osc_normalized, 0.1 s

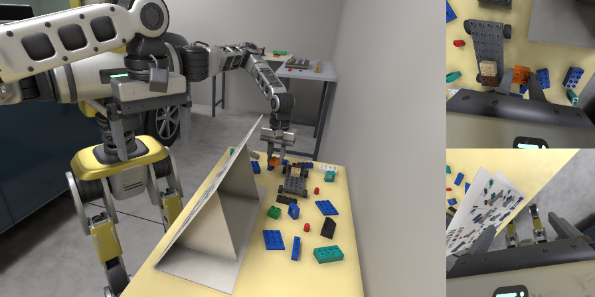R 339 -36 321, 0 0 -100, 0 -100 0, 110. L 226 442 83, 0 0 -100, -88 -47 0, 30. Base. Camera 751 -198 532, -71 54 -45, 60 80 3

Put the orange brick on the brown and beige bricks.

[0.000, 0.000, 0.000, 0.000, 0.000, 0.000, -1.00, 0.061, 0.117, -0.006, 0.002, -0.001, 0.046, 0.67, 0.000, 0.000, 0.000]
